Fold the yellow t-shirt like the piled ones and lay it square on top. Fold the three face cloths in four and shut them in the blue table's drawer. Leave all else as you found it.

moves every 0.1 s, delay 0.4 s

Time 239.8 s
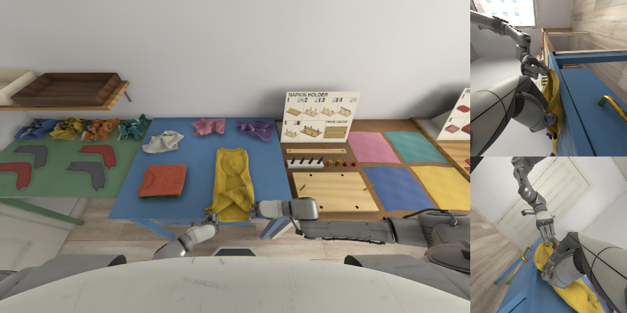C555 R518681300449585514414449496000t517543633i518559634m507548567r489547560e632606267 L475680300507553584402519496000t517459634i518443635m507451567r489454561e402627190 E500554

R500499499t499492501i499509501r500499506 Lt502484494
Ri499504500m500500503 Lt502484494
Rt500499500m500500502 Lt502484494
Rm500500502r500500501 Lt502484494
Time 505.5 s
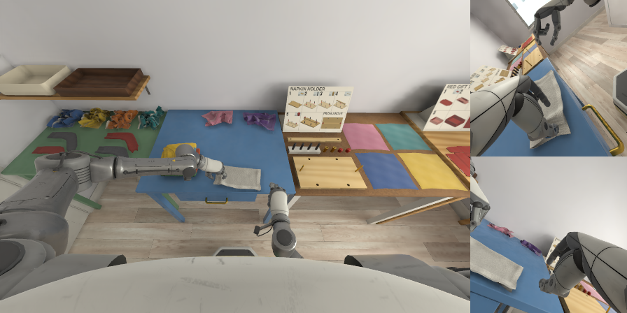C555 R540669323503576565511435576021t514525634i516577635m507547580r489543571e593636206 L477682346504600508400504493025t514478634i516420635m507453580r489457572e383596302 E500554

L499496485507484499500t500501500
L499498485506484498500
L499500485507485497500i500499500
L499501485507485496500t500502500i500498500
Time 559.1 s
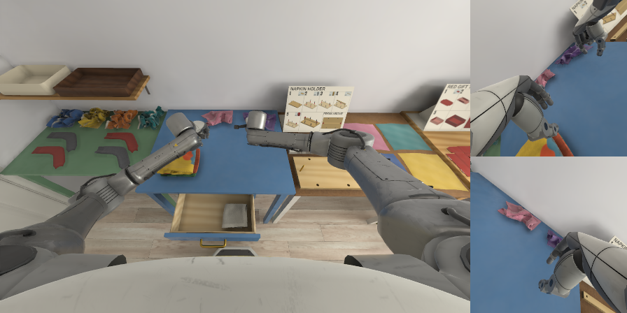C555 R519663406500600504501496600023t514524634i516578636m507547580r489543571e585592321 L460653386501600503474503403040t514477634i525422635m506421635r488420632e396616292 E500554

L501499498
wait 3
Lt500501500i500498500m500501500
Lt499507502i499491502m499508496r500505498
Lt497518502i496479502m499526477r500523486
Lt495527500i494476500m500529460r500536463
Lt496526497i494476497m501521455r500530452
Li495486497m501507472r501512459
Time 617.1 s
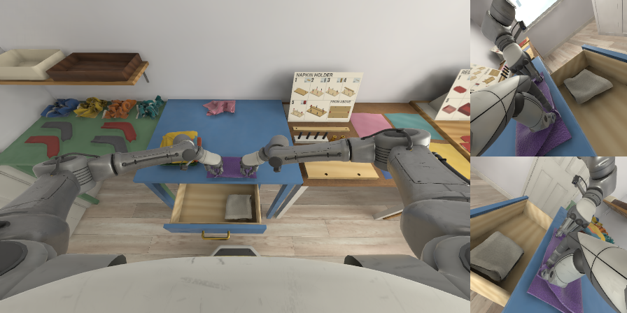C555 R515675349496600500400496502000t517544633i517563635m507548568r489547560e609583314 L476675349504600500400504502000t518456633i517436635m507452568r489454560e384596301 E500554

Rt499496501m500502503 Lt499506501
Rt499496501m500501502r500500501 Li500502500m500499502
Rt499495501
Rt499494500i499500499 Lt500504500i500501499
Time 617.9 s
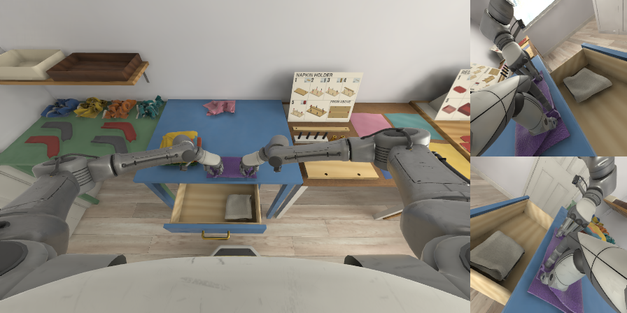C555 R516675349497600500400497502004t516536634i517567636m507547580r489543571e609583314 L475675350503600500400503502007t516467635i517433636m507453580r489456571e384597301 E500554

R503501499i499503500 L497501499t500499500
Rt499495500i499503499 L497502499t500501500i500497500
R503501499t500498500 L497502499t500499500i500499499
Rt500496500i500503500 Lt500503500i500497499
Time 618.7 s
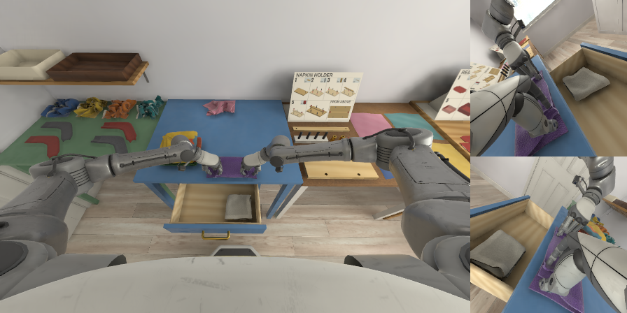C555 R517676349497600500400497501019t514525634i516574635m507547581r489543571e610582314 L473675349503600500400503501015t515470634i516426635m507453581r489456571e383596301 E500554

R502500499t499495500i500504501 L498501499t500502500i500499500
R502500498t500499500i500504500 L498501499t500504500i500497500
R502500498t500503500i500499500m500500499 L497501499t500502500i500499500
R502500498 Lt499504500i500496500
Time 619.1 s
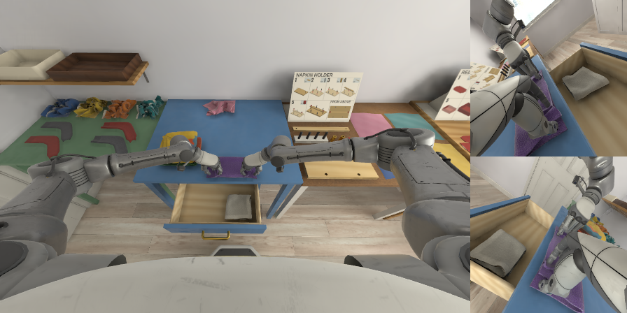C555 R518676349497600500400497502025t514522634i516578635m507547581r489543571e611582313 L472676349503600500400503501020t515473634i516422635m507453581r489456571e382596300 E500554

Rt500501500i500499500 L498501499t500502500i500498501
R502500499 L497501499t499505500i500496501
R502500499t500497500i501500500m500500501
R502500499 L499501499
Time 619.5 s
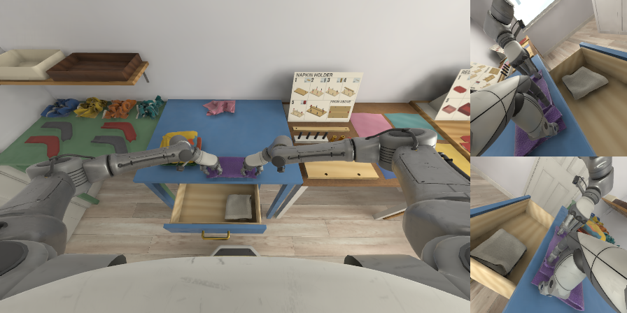C555 R519676349497600500400497502027t514521634i516582635m507547580r489543571e611582313 L472676349503600500400503501024t514476634i516419635m507453581r489456571e382596300 E500554

Rt499497500 Lt500501500i501500500
hold
Rt500499500i500498500 Li501501500
Ri500499500 Lt500499500
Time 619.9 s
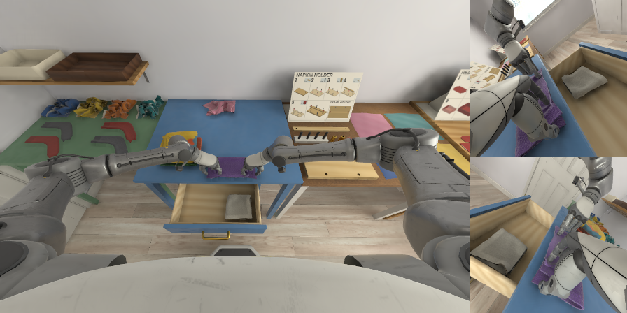C555 R520676349497600500400497501029t514521634i516584635m507547580r489543571e612582313 L471676349503600500400503501031t513481634i516415636m507453581r489456571e381596300 E500554

R500494499t500502500i500498500 L500494498t500498500
R501486499t501507499i501493499m500500498r500500499 L500486499t501492499i501508499m500500498r500500499
R502481499501501501500t501514498i502486498m500500496r500500497 L502482500500500500500t501486498i501514498m500500496r500500497
R505480498t501516497i501484497 L504482501t500502500i500501500m500500499r501500500
R510484497500502500500t499495501i499504501m500500502r500500501 L508486503t499506501i499496501m500500502r500500501
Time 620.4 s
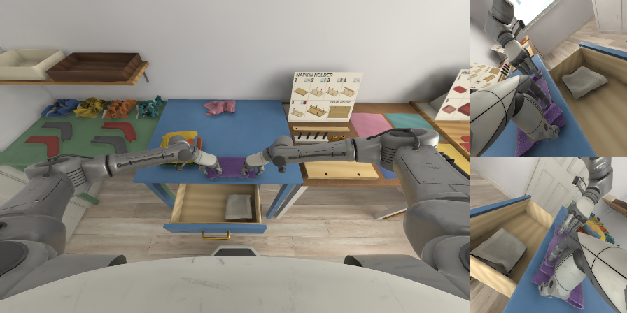C555 R520676348497600500400497502031t513519634i516584635m507547581r489543571e612582312 L471676349503600500400503501031t513481634i516415636m507453581r489456571e381596300 E500554

R515488497500504500500m500500502 L512490506i499494501m500500502r500500502
R518491496500504500500i499510502m500500502 L515493508m500500501
R520492495500503500500t500497501i500502501m500500501 L516494509t500501500
R520493495500503500500t500499500 L516496508
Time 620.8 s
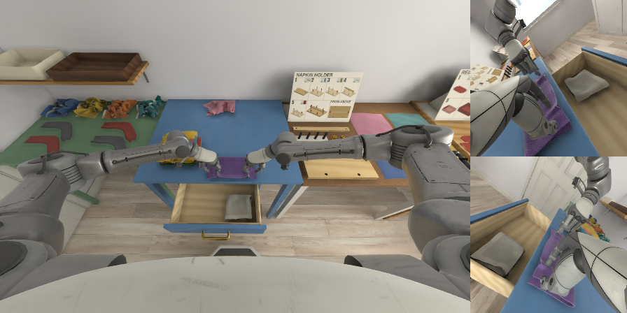C555 R522668348496600501400496503010t516533632i518570633m507547577r489543569e615578311 L472669350503600500400503501021t515474634i517422635m507453578r489456570e380593300 E500554

R520493495500503500500 L516496508
R519493495500504500500 L516497507
R519493494499506500500 L516499507
R519493493499507500500 L515501506
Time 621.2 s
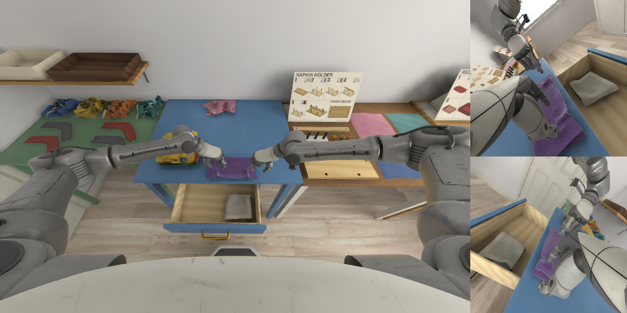C555 R529665347496600501400496508027t514521634i516581636m507547580r489543571e622574307 L478666354503600500400503501028t514480635i517419636m507453580r489456571e384592304 E500554

R519492493500507500500 L516501506
R518493493500507500500 L516502505
R518494492500508500500 L515504505
R518493492500508500500 L515505505
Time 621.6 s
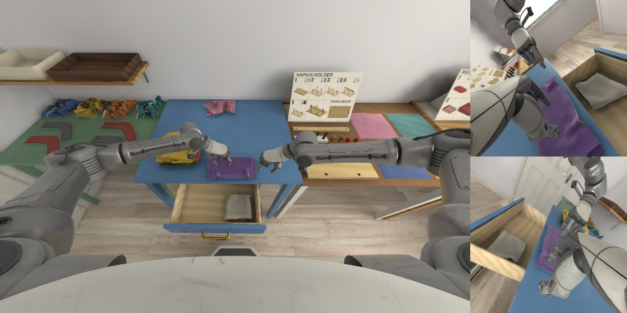C555 R538662345496600501401496515027t514521634i517580636m507547580r489543571e629571301 L485666357503600500400503501028t514480634i517419636m507453580r489456571e390594308 E500554

R518493492500507500500 L515506505
R512495493500505500500 L511504502
R505498496i500500499 L504501500
hold
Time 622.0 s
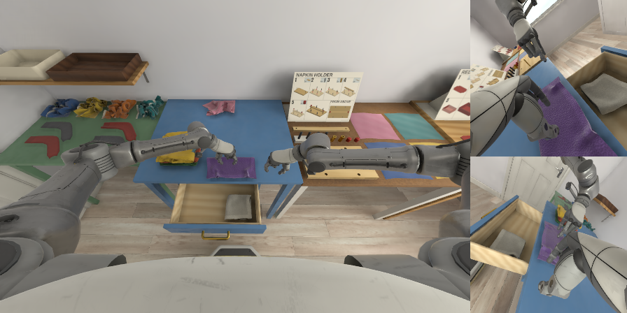C555 R546659343496600501404496526027t514521634i517580636m507547580r489543571e635570293 L491667360503600500400503501028t514480634i517419636m507453580r489456571e396595311 E500554

hold
hold
hold
L500503499
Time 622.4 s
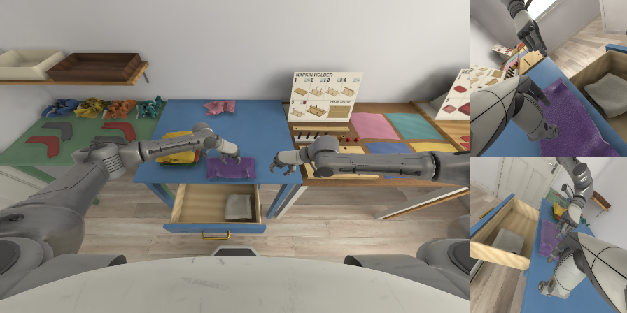C555 R550658341496600501405496532027t514521634i517580635m507547580r489543571e639569287 L495669361503600500400503501028t514480634i517419636m507453580r489456571e400597313 E500554

L499507499
L498509498
L498509498
L499509498500499499500
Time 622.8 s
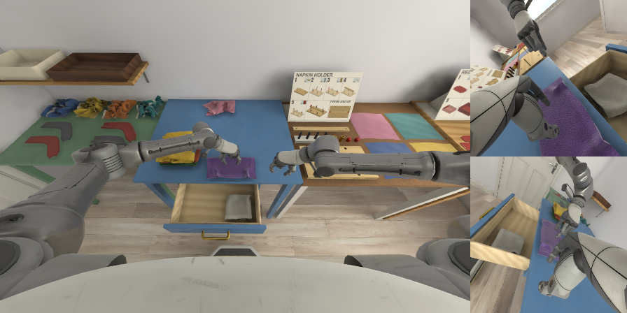C555 R550658341496600501405496532027t514521634i517580635m507547580r489543571e639569287 L495669361503600500400503501028t514480634i517419636m507453580r489456571e401597313 E500554

L499508498
L499505499
L499501499
hold
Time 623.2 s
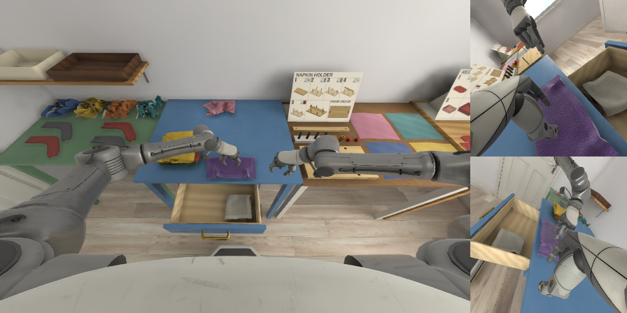C555 R550658341496600501405496532027t514521634i517580635m507547580r489543571e639569287 L495673361503600500400503501028t514480634i517419636m507453580r489456571e402599312 E500554

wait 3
Lt500501499
hold
hold
Lt500501500
hold
hold
L499500499
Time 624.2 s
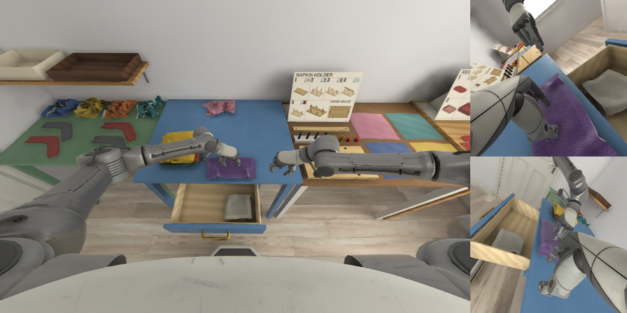C555 R550658341496600501405496532027t514521634i517580635m507547580r489543571e639569287 L495675361504600500400504500029t514480634i517418636m507453580r489456571e402600311 E500554

L499501499
L499501499
Lt500501501
L499501499
L499502499
Lt500499500i500502500
Lt500493499i500508499m500500499r500500499
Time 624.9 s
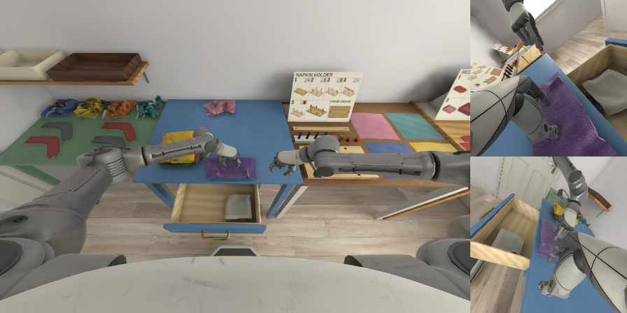C555 R550658341496600501405496532027t514521634i517580635m507547580r489543571e639569287 L495675361504600500400504500029t513480634i517418636m507453580r489456571e402600311 E500554

Lt501488498i501513498m500500496r500500497
L499502499t501487498i501513498
Lt501487498i501512498m500500497r500500497
L500501498500500500500t500494499i500505499m500500497r500500497
Lt500498500i500501500m500500497r500500497
L499502499t499501501m500500497r500500497
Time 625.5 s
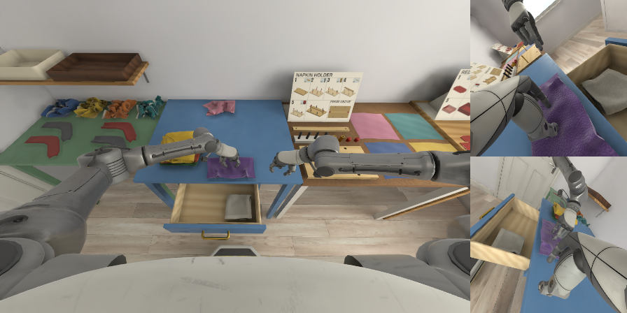C555 R550658341496600501405496532027t514521634i517580635m507547580r489543571e639569287 L494676361504600500400504500018t515474633i517427634m507453577r489456569e402601312 E500554

Lt499502501i499498501m500500497r500499497
Li499497501m500500499r500499499
Lt499503501i499497501m500500501
Lt499506501i500495501m500499503r500500504
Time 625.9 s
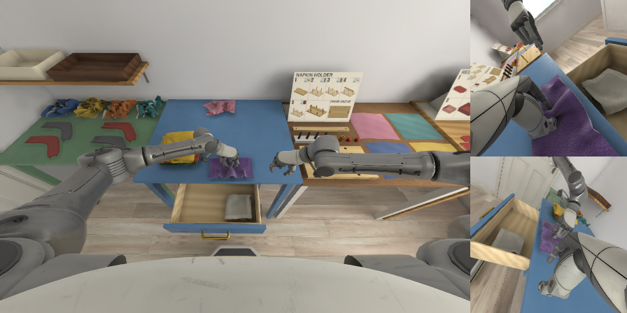C555 R550658341496600501405496532027t514521634i517580635m507547580r489543571e639569287 L495676361504600500400504500008t516467632i517433634m507453573r489456566e402601311 E500554

Lt498508501i499492501m500500505r500501506
Lt498509501i499492501r500501506
Lt498509501i499493501r500501504
Lt498508502i499495501m500500502
Lt499506502i500498501m500500502
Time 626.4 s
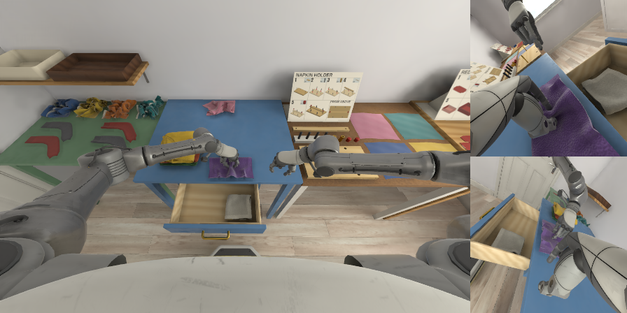C555 R550658341496600501405496532027t514521634i517580635m507547580r489543571e639569288 L494676361504600500400504500009t516467633i517431634m507453573r489455565e402601312 E500554

Lt500499501i500502500m500500503
Lt500493499i501508499m499500500r500499498
Lt501491498i501510498m500500496r500500497
L499502498t501487497i502513497m500500496r500500497
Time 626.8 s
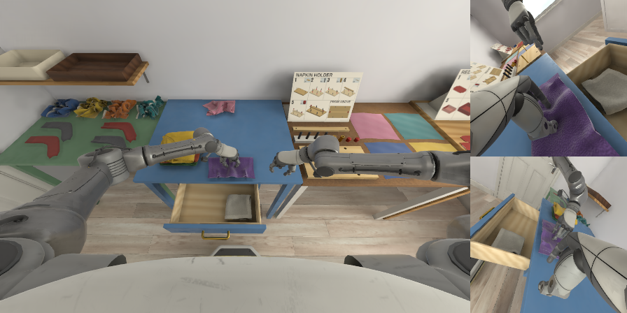C555 R550658341496600501405496532027t514521634i517580635m507547580r489543571e639569288 L495676361504600500400504500018t515473634i516424635m507453577r489457571e402601312 E500554

Lt501489498m500500497r500500497
Lt500489497i501510497m500500497r500500497
Lt500492498m500500497r500500497
L499502499t499495499i500505499m500500497r500499497
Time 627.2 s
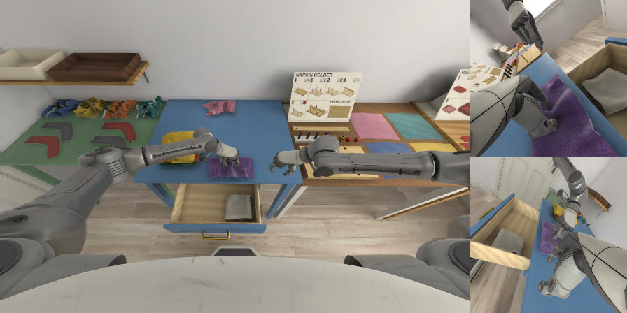C555 R550658341496600501405496532027t514521634i517580635m507547580r489543571e639569288 L494676361504600500400504500010t516467633i517431634m507453576r489456569e402601312 E500554

Lt499498500i500502500m500500497r500499497
L499502499t499500501i500500501m500500497r500499497
Lt499501501i499499501m500499498r500499498
Lt499502501m500499500r500499500
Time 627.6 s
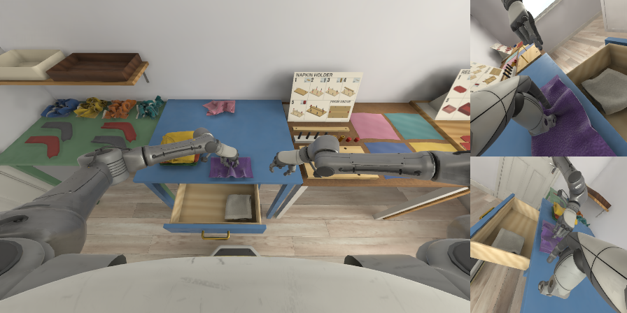C555 R550658341496600501405496532027t514521634i517580635m507547580r489543571e639569287 L494676361504600500400504500000t517461632i518436633m507453572r489456565e402601311 E500554

L499503499t499504501i499498501m500499504r500501504
Li499496501m500500511r500502509
Lt499506502i500497502m500501507r500501506
Lt500503501i500499501m500500507r500500505
L498502499t500498500i501503499m500500502
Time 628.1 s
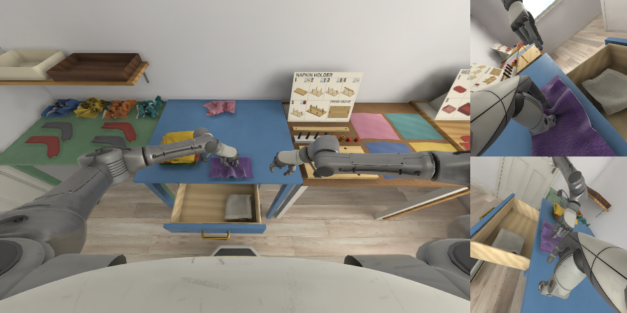C555 R550658341496600501405496532027t514521634i517580635m507547580r489543571e639569288 L495676361504600500400504501002t517461633i517435634m507453569r489455562e402601312 E500554

Lt500490498i501510497m500500498r500500498
Lt501487496i502513495
Lt501486496i502514496r500500497
Lt501487496i502513496m500500497r500500497
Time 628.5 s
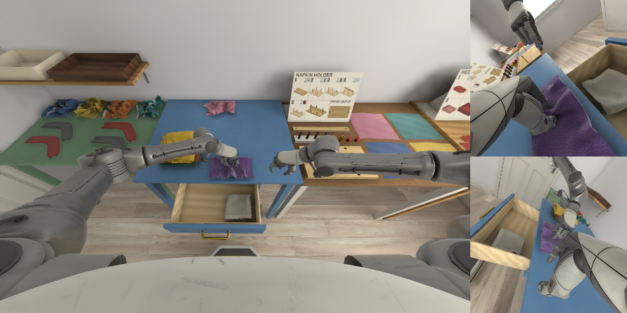C555 R550658341496600501405496532027t514521634i517580635m507547580r489543571e639569288 L495676361504600500400504501003t516463633i517434635m507453579r489456570e402601312 E500554

Lt501487496m500500497r500500497
Lt501486495i502514495m500500497r500500497
Lt501486495m500500497r500499497
Lt501486495m500500497r500499497
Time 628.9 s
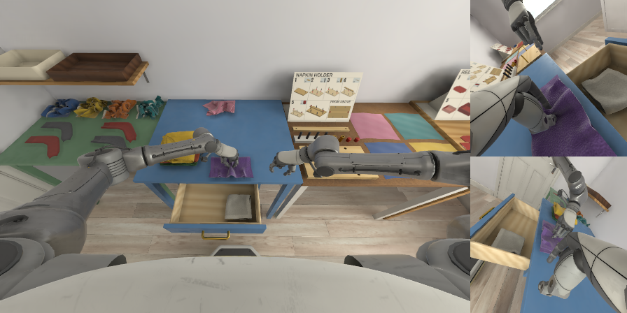C555 R550658341496600501405496532027t514521634i517580635m507547580r489543571e639569288 L494676361504600500400504500000t517460633i517437634m507453576r489456568e402601312 E500554

Lt501486495m500500497r500499497
Lt501486495m500500497
Lt501486495m500499497r500499498
L499502499t501486495
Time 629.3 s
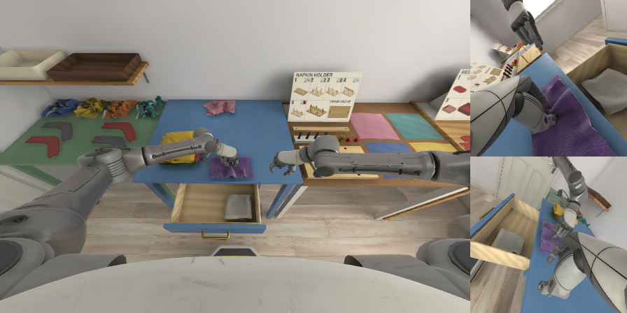C555 R550658341496600501405496532027t514521634i517580635m507547580r489543571e639569288 L494676361504600500400504501000t517460633i517437634m507453573r489456564e402601312 E500554

Lt501486495r500499499
Lt501486495
Lt501486495
Lt501486495
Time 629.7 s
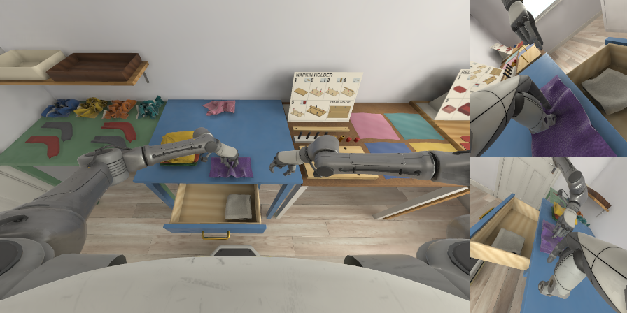C555 R550658341496600501405496532027t514521634i517580635m507547580r489543571e639569288 L494676361504600500400504501000t517460633i517437634m507452569r489454561e402601312 E500554

Lt501486495
Lt501486495
Lt501486495
L499498498t501486495
L499491498t501486495
L500486499t501486495
L500482499t501486495
L499481499t501486495
L499482499t501486495
L499482499t501486495
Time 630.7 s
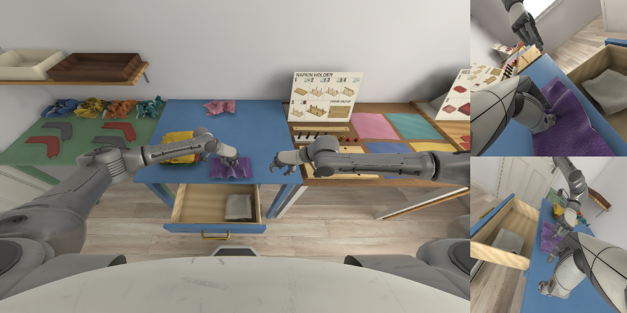C555 R550658341496600501405496532027t514521634i517580635m507547580r489543571e639569287 L494675361504600500400504500000t517459633i517437634m507452568r489454560e401600311 E500554

L499482499t501486495
L499482499t501486495
L500482499t501486495
L500482499t501486495
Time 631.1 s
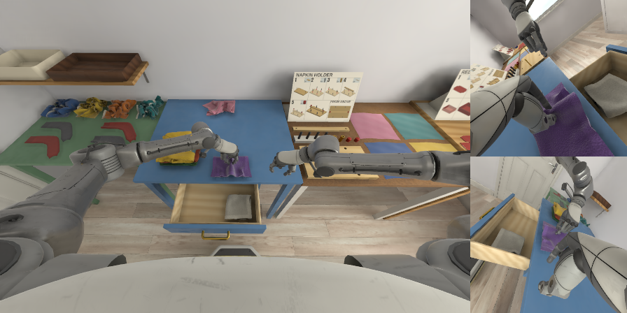C555 R550658341496600501405496532027t514521634i517580635m507547580r489543571e639569287 L494667361504600500400504500000t517459633i517437634m507452568r489454560e399597312 E500554

L499482499t501486495
L499482499t501486495
L500482498t501486495
L500483499t501486495
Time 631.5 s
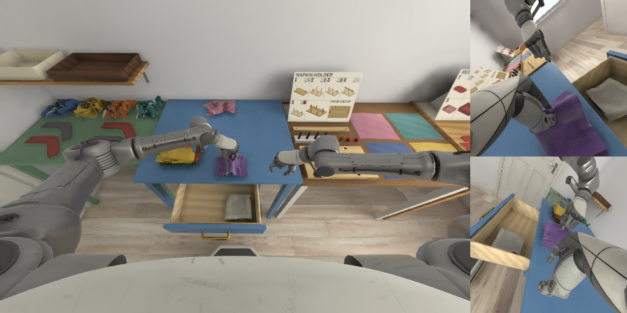C555 R550658341496600501405496532027t514521634i517580635m507547580r489543571e639569287 L494660361504600500400504500000t517459633i517437634m507452568r489454560e397594313 E500554

L499482499t501486495
L499482499t501486495
L499482499t501486495
L499486499500501500500t501486495
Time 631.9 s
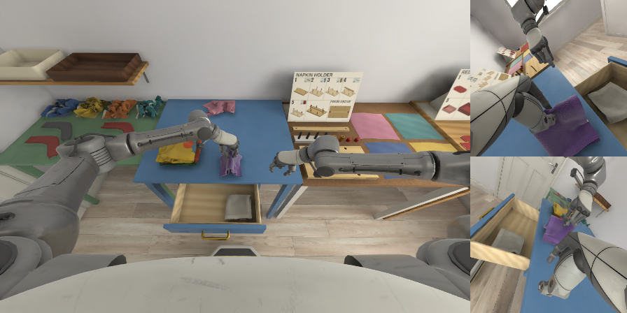C555 R550658341496600501405496532027t514521634i517580635m507547580r489543571e639569287 L494653361504600500400504500000t517459633i517437634m507452568r489454560e396590314 E500554

L499493499t501486495
Lt501486495
Lt501486495
Lt501486495
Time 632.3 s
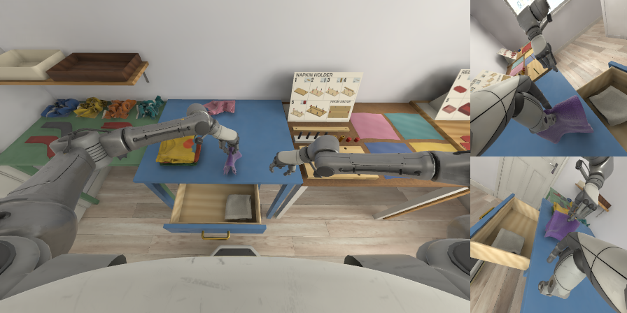C555 R550658341496600501405496532027t514521634i517580635m507547580r489543571e639569287 L494645361504600500400504500000t517459633i517437634m507452568r489454560e395587315 E500554

Lt501486495
Lt501486495
Lt501486495
Lt501486495
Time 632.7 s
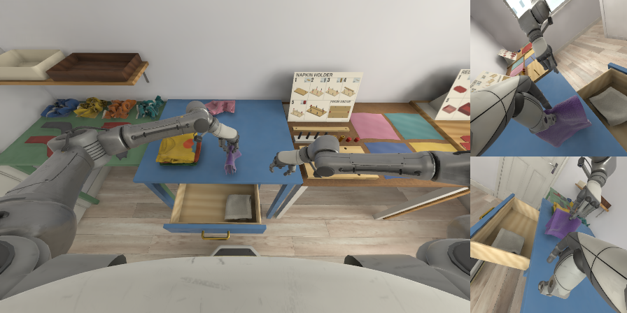C555 R550658341496600501405496532027t514521634i517580635m507547580r489543571e639569287 L494644361504600500400504501000t517459633i517437634m507452568r489454560e394586316 E500554

Lt501486495
Lt501486495
Lt501486495
Lt501486495
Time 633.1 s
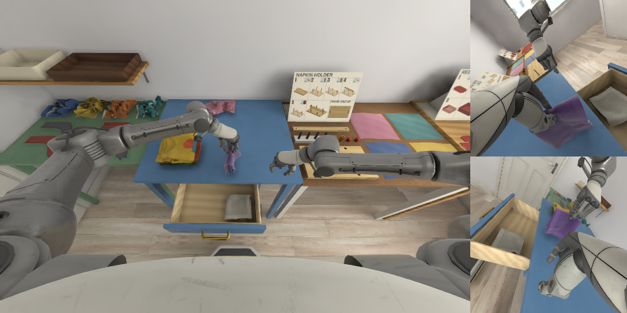C555 R550658341496600501405496532027t514521634i517580635m507547580r489543571e639569287 L494644361504600500400504501000t517459633i517437634m507452568r489454560e394586316 E500554

Lt501486495
Lt501486495
Lt501486495
Lt501486495
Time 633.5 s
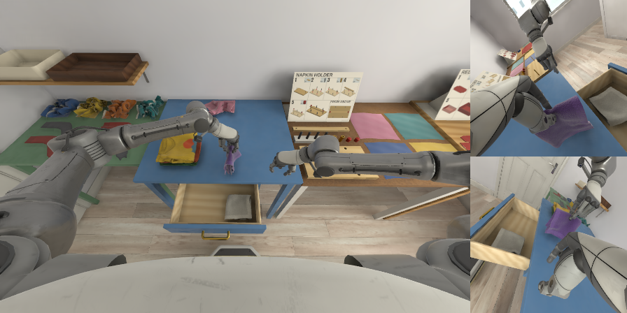C555 R550658341496600501405496532027t514521634i517580635m507547580r489543571e639569287 L494644361504600500400504501000t517459633i517437634m507452568r489454560e394586316 E500554

Lt501486495
Lt501486495
Lt501486495
Lt501486495
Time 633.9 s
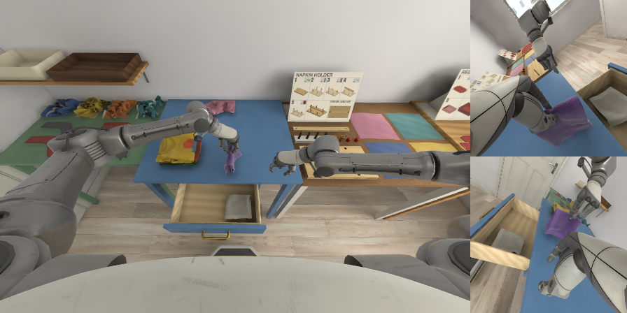C555 R550658341496600501405496532027t514521634i517580635m507547580r489543571e639569287 L494644361504600500400504501000t517459633i517437634m507452568r489454560e394586316 E500554

Lt501486495
Lt501486495
Lt501486495
L498499497t501486495
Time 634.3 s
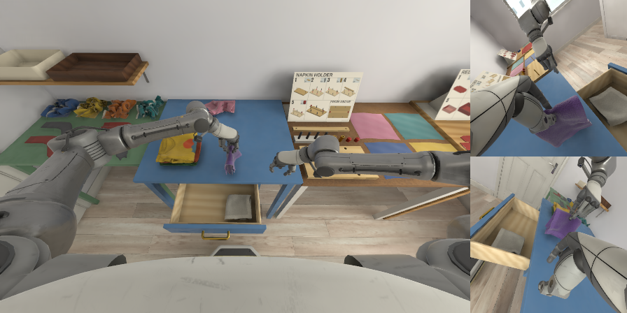C555 R550658341496600501405496532027t514521634i517580635m507547580r489543571e639569287 L494644361504600500400504501000t517459633i517437634m507452568r489454560e394586316 E500554

L493498490t501486495
L486498482500500501500t501486495
L481498478t501486495
L480498478500500501500t501486495e479494488
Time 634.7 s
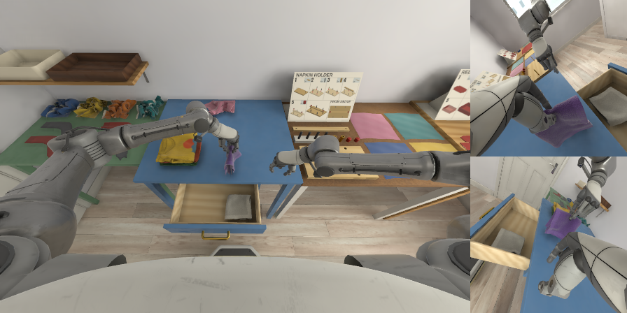C555 R550658341496600501405496532027t514521634i517580635m507547580r489543571e639569287 L494644361504600500400504501000t517459633i517437634m507452568r489454560e394586316 E500554

L480498480t501486495
L480498480t501486495
L480498481500500501500t501486495
L479498481t501486495
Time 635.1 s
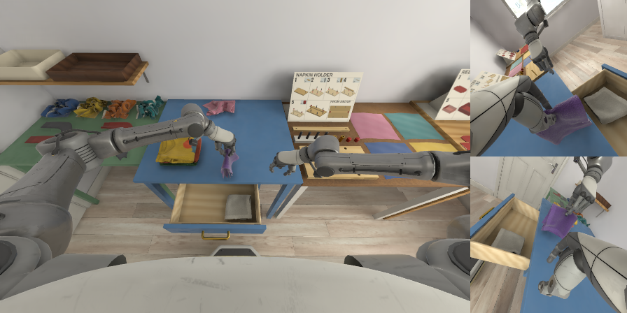C555 R550658341496600501405496532027t514521634i517580635m507547580r489543571e639569287 L490643355503600500400503501000t517459633i517437634m507452568r489454560e389585312 E500554

L479499481499500501500t501486495
L479499482t501486495
L478499483500500501500t501486495
L477499484t501486495
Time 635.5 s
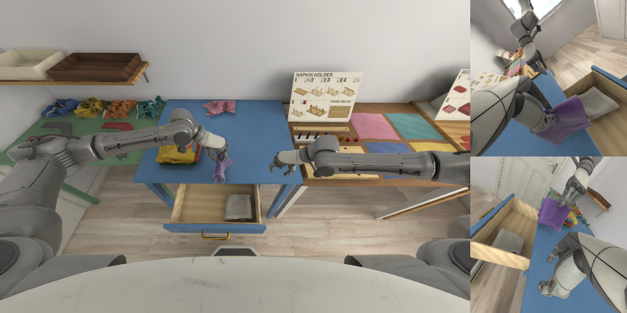C555 R550658341496600501405496532027t514521634i517580635m507547580r489543571e639569287 L481643347502600501400502501000t517459633i517437634m507452568r489454560e380583306 E500554

L477499484t501486495
L476499485499500501500t501486495
L476500486t501486495
L476500486t501486495
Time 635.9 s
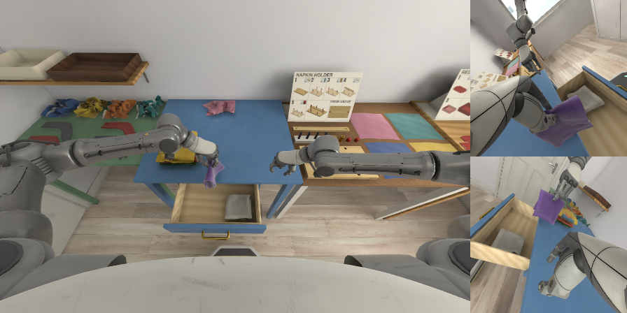C555 R550658341496600501405496532027t514521634i517580635m507547580r489543571e640569287 L472642340501600500400501501000t517459633i517437634m507452568r489454560e371580299 E500554

L476499487500500500500t501486495
L475499487t501486495
L475499488t501486495
L475500488t501486495
